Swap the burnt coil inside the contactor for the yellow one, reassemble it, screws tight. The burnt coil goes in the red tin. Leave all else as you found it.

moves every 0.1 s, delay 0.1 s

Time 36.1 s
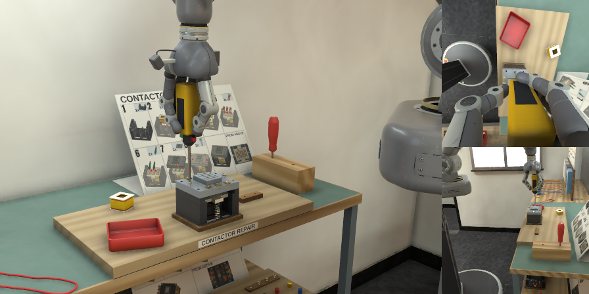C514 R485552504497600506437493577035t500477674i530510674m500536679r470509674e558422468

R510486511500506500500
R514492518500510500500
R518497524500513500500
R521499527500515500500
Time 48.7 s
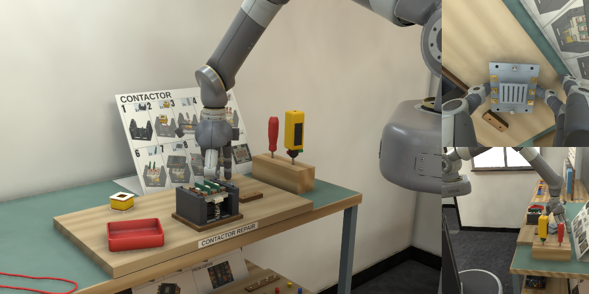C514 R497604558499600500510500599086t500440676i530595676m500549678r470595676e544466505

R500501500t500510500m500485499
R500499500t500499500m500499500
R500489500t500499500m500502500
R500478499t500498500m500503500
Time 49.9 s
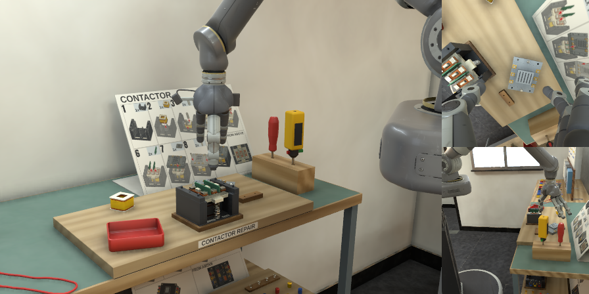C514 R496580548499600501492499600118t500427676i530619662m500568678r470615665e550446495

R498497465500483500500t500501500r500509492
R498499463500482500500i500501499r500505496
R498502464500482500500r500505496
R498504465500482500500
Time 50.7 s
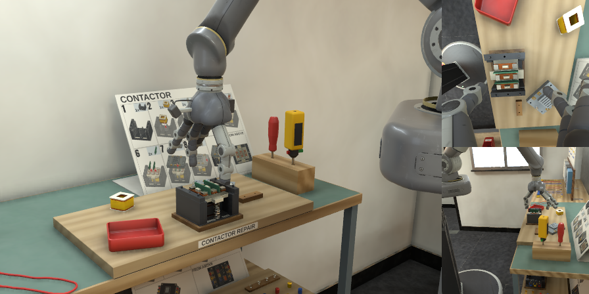C514 R494581518498600502443498582116t500429676i530624657m500568678r470623659e551437486

R499521491
R500521498500499500500
R500517500
R500511500
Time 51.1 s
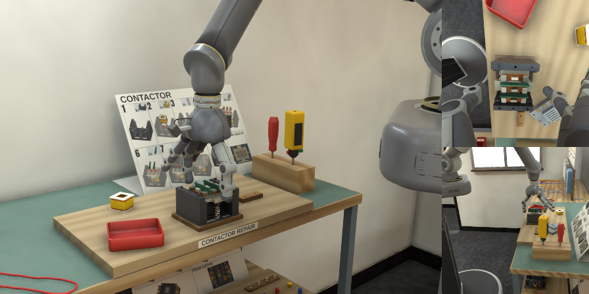C514 R494590513500600502437499577116t500429676i530624657m500568678r470623659e546441487

R500505500
hold
hold
hold
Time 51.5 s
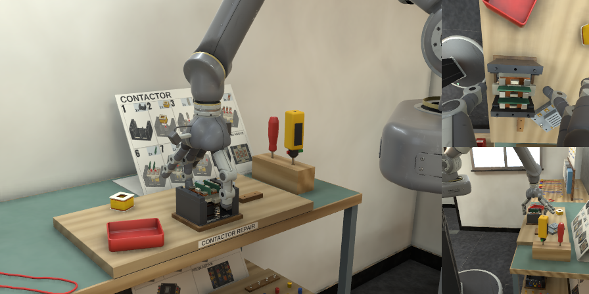C514 R493593514499600502437498577116t500429676i530624657m500568678r470623659e544443487

Rt500508500m500492500r500502498
Rt500512500m500489500
Rm500488500
Rt500508500m500488500
Rm500488500
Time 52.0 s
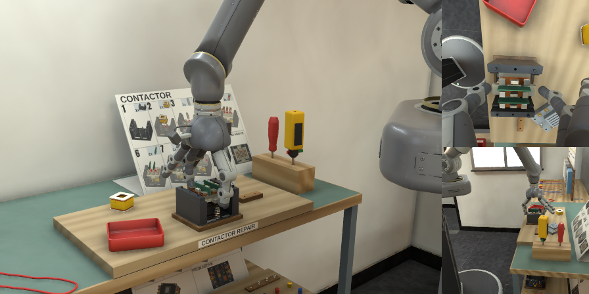C514 R493593514499600502437498578095t500439676i530624657m500557678r470622659e544443487

Rt500505500m500490500
Rt500507500m500495500
Rt500501500m500492499r500502498
Rt500514499i500495504m500473495r500499500
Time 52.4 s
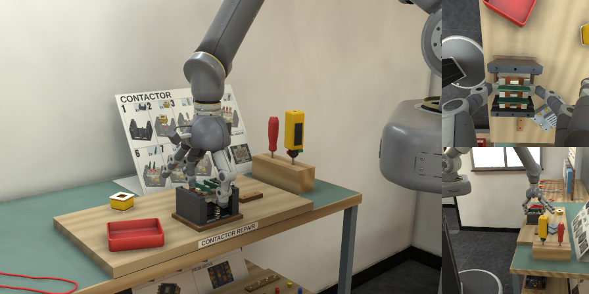C514 R493593514499600502437498578085t500442676i530624657m500550678r470622659e544443487

Rt500527497i500493506m500455488r500496503
R501498500t500532495i500493506m500451485r500493505
R501493499t500535494i500492506m500449483r500494504
R501486499i500492506r500496503
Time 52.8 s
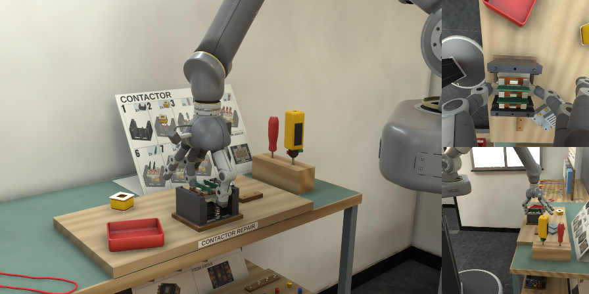C514 R493593514499600502437498578081t500443676i530618663m500547678r470612668e545443487

R500480499i500492506r500499500
R496479499499497500500i500492505r500501499
R488481499499491500500i500492505
R479486497500485500500i500493504r500503498
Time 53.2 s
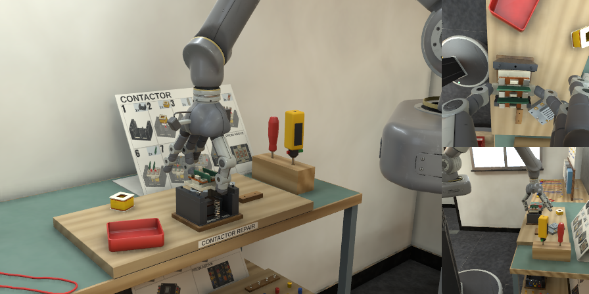C514 R492585513499600501434499575081t500443676i530608670m500547678r470604673e548438485

R470492495500478500500i500493504e495508505
R463496493500473500500e490515508
R459498494500470500500i500495502
R457499493500469500500
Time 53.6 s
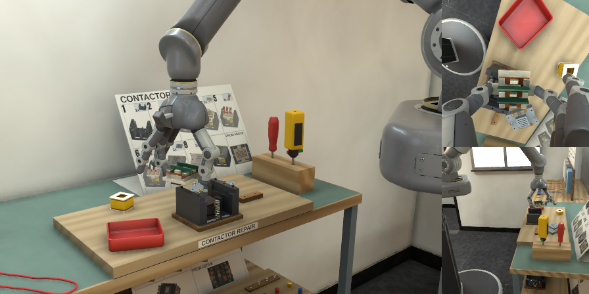C514 R478581511499600500411499547081t500443676i530600674m500547678r470604673e546441487

R458500492500470500500i500497501
R462503493500472501500i500496502
R467507494500476501500
R473513496501480501500
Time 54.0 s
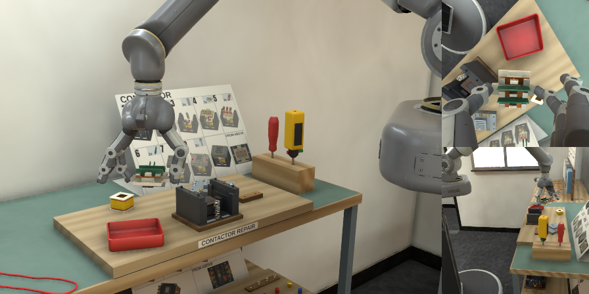C514 R460583508499600499400499503081t500443676i530596676m500547678r470605673e537451489

R476519496501482501500
R482525497500487501500
R488530498500492501500
R494530499500496501500
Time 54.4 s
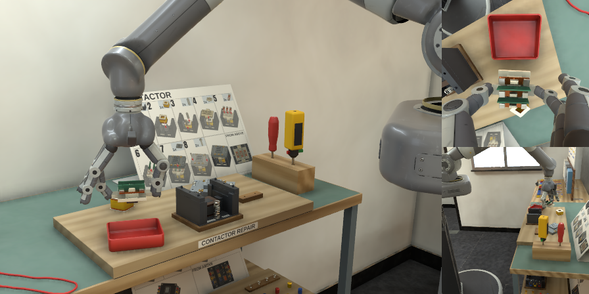C514 R450592507499600499402499479081t500443676i530594677m500547678r470605672e530462491

R498526500500498500500
R500519500
R501514500
R501508500
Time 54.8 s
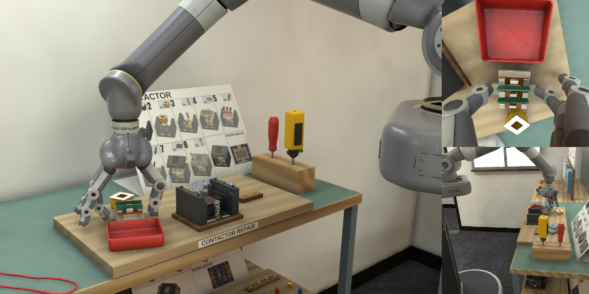C514 R449603506499600499403499475081t500443676i530594677m500547678r470605672e525471492

hold
hold
R500502500t500517499m500473495r500502499
R500500500500500501500t500499500m500499500r500501500
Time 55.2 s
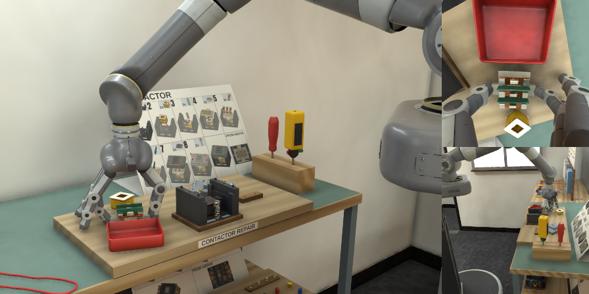C514 R449605506499600499403499476081t500443676i530594677m500547678r470605672e525472492

R500490500t500499500m500501500
R501478500t500498500m500502500e509485502
R502466501500501501500t500497500m500503500e512478501
R505463501500503500500t500492500i500509496m500511500r500506496e513475498
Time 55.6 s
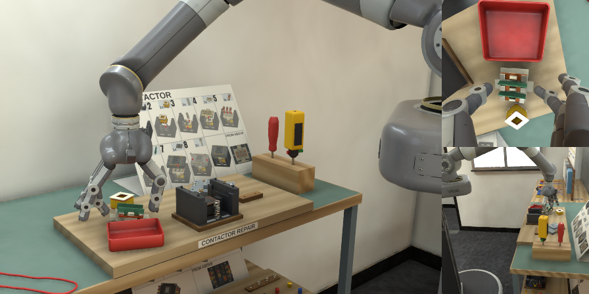C514 R450598507498600500403498476085t500441676i530594677m500549678r470604673e527469492

R510467502500507499500t500494500i500517491m500511500r500512491
R516473503500511499500t500498500i500517490r500510493
R524478505499516500500i500515490r500514489
R532483507499521500500i500514490r500512490
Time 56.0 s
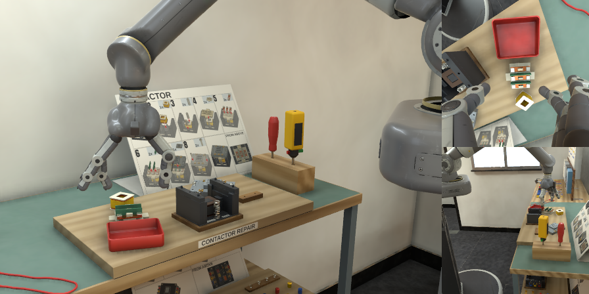C514 R455584508498600500401498489101t500436676i530610668m500560678r470611668e533457490

R539489509500526499500i500512491r500508493
R544493510500530499500i500508493r500506495
R548494510499533499500
R551495511499534499500i500502498
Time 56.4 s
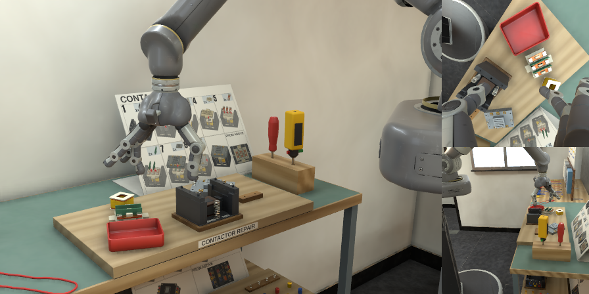C514 R473579511498600501405498532101t500436676i530622659m500560678r470617664e543445488

R548499511500532499500i500503497r500505496
R542503509500528499500i500503497r500505496
R531510506500521499500i500505496r500505496
R521517505500514499500r500504496
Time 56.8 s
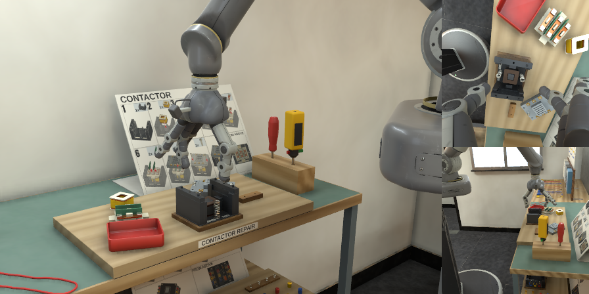C514 R493580516499600501430498571101t500436676i530621661m500560678r470622660e551436485

R510524503499507499500i500504496
R503528501i500501499
R500527500r500504496e490516511
R500523500e492514509
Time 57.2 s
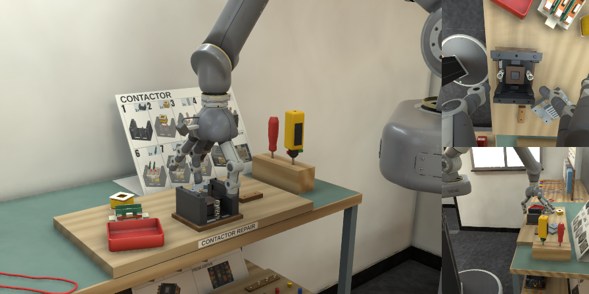C514 R498591517500600500437500578101t500436676i530625657m500560678r470621660e549440488

R501517500e493510505
R500512499e495507502
R499506499e498503501
hold
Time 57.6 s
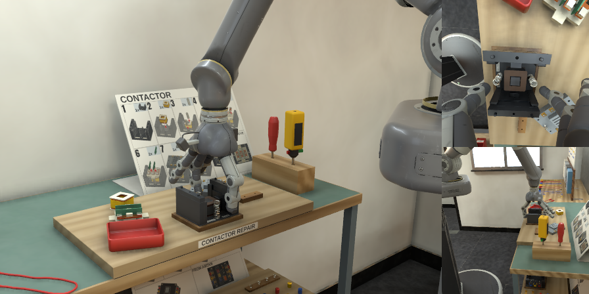C514 R498598516500600500437500578101t500436676i530625657m500560678r470621660e546446491

hold
hold
Rt500508500m500492500r500503497
Rt500512500m500488500
Rm500488500
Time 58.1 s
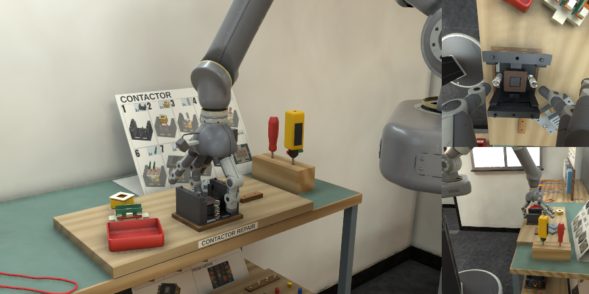C514 R497598516500600501437500577094t500439676i530625657m500557678r470621660e546446492

Rt500508500m500488500
Rt500505500m500488500
Rt500506500m500488500
Rt500511500m500488500
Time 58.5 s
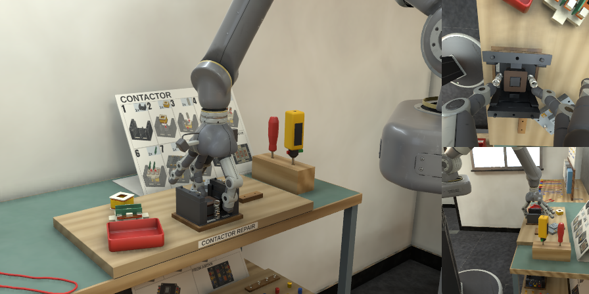C514 R498598516500600501437500577070t500449676i530625657m500542678r470620661e546446492

Rt500512500m500488500
Rt500512500m500489500
Rt500512500m500495500
Rt500512500m500499500
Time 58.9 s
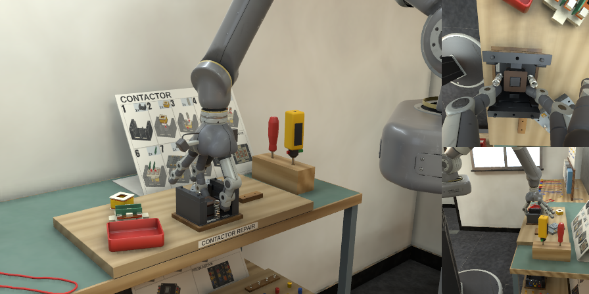C514 R498598516500600501437500577045t500461676i530625657m500529678r470620661e546446492

Rt500505498i500498502m500489496r500503497
Rt500513495i500494505m500472489r500500499
Rt500523490i500493506m500457479r500497503
R501497500t500527489i500493506m500456478r500494504
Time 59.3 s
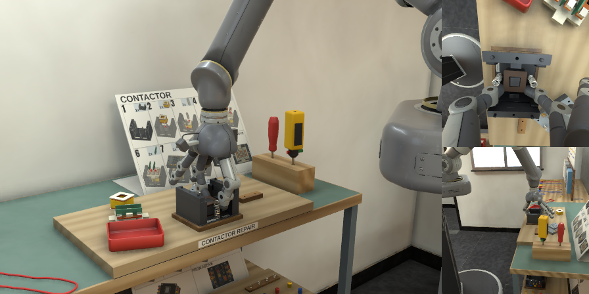C514 R497598517500600501437500577037t500466675i530621660m500526677r470618663e546446492

R501492500t500530489i500492506m500455478r500494504
R501487500i500492506r500493505
R501481500i500492506r500492505
R500475500i500492505r500492505
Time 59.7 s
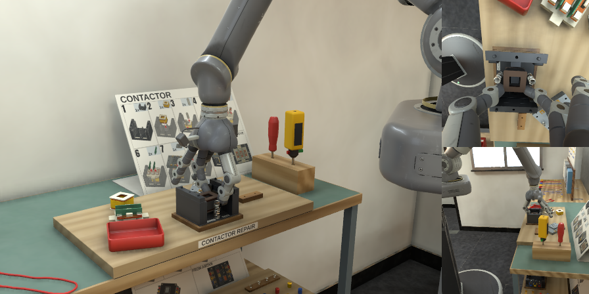C514 R497594517500600501437500577036t500467675i530612667m500526677r470611668e547444491

R500470500
R499469498500499500500i500497502r500494503
R496471497500498500500i500496502m500455477
R489478492500494500500i500495502r500495502
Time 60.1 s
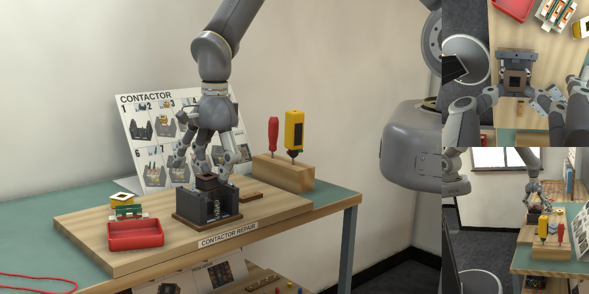C514 R497581516500600501436499577036t500467675i530606671m500526677r470602673e552436486

R480486485500490500500i500497501r500495502
R473493480500486500500i500496502r500495502
R469498477500483500500i500494503
R467503475500482500500
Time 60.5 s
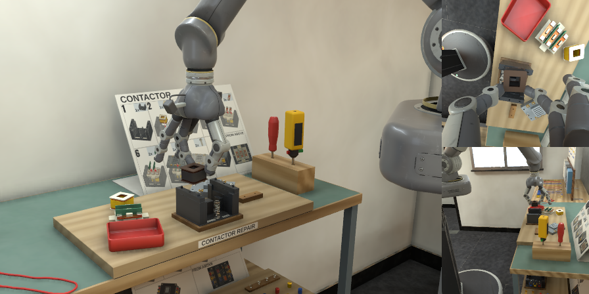C514 R488576509499600501423499564036t500467675i530600674m500526677r470596675e551434482

R467507475500482500500e481514501
R467511474500482500500
R467516474500482500500
R466519474500481501500
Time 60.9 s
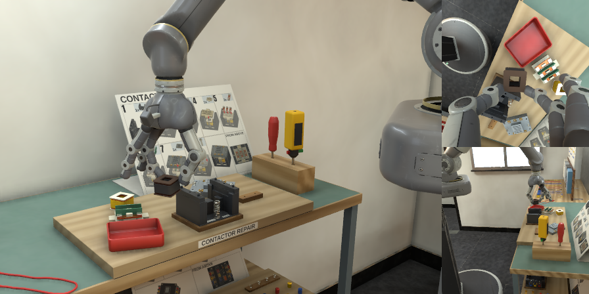C514 R473580498500600501408499540036t500467675i530596676m500526677r470595676e542440482

R467522474500481501500
R471520478500484500500
R478516483500488500500
R486510489500493501500
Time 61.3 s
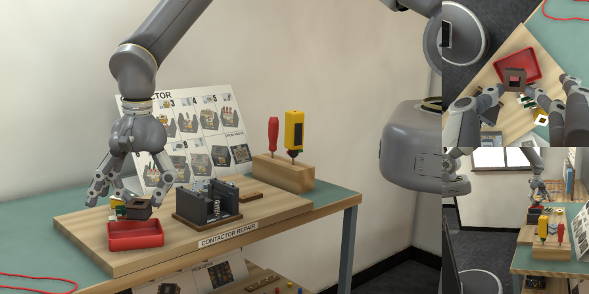C514 R459589488500600501401500515036t500467675i530596676m500526677r470595676e530450481

R495503496500497501500
hold
hold
hold
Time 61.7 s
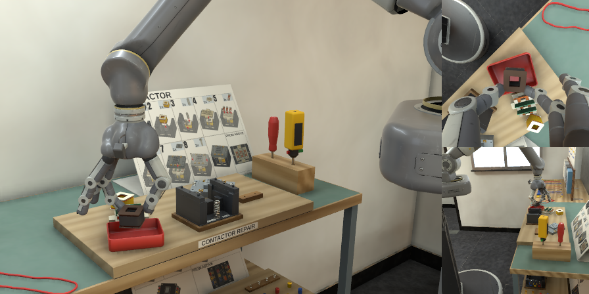C514 R456591486500600501401500510036t500467675i530596676m500526677r470595676e527453480

R501502498
R502506497499499500500
R502509498
R501511500
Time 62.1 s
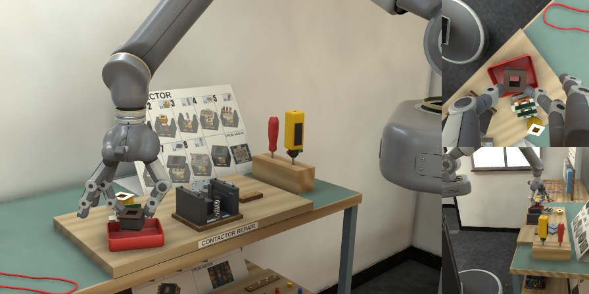C514 R457593485500600500400500509036t500467675i530596676m500526677r470595676e527453480

R500512500
R500512500
R500510500
R500506500
